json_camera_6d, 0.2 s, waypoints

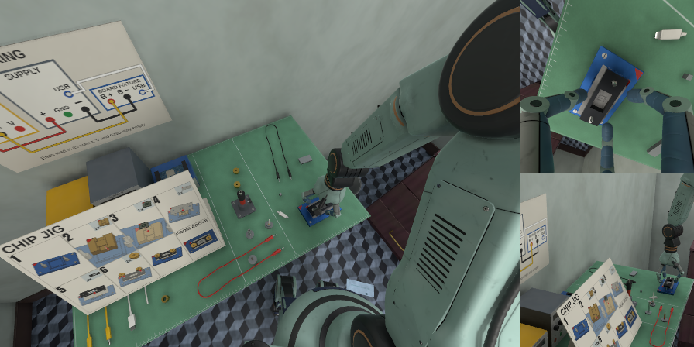R 208 99 710, 0 50 87, -45 -78 44, 63, tips 0 -40 143, 34 20 141, -34 20 141. Base. Camera 709, 0 -49 -87
{"arm": {"position": [0.208, 0.099, 0.710], "rotation": [-0.894, 0.388, -0.226, -0.449, -0.777, 0.441], "gripper": 0.063, "thumb": [0.000, -0.040, 0.143], "index": [0.034, 0.020, 0.141], "middle": [-0.034, 0.020, 0.141]}, "base": [0.000, 0.000, 0.000]}

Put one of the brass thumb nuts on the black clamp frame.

{"arm": {"position": [0.208, 0.089, 0.693], "rotation": [-0.894, 0.388, -0.226, -0.449, -0.777, 0.442], "gripper": 0.062, "thumb": [0.000, -0.039, 0.141], "index": [0.034, 0.020, 0.141], "middle": [-0.034, 0.019, 0.141]}, "base": [0.000, 0.000, 0.000]}
